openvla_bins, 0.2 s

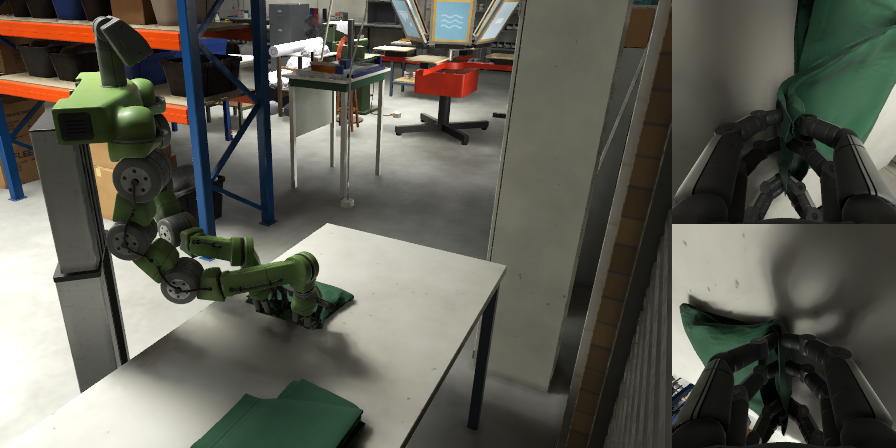R -76 280 1595, 6 65 75, -45 69 -56, 0, tips 18 -11 144, 18 5 143, -18 7 144, -18 -8 144. L -178 256 1647, 32 72 62, 46 -69 56, 0, tips 18 10 144, 18 -6 143, -18 -7 143, -18 9 144. Base. Camera 1702, 1 -91 -41

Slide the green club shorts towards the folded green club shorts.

126 131 126 128 128 128 0 128 128 128 128 128 128 128 128 128 128 128 128 127 131 126 128 128 128 1 128 128 128 128 128 128 128 128 128 128 128 128 128 128 128
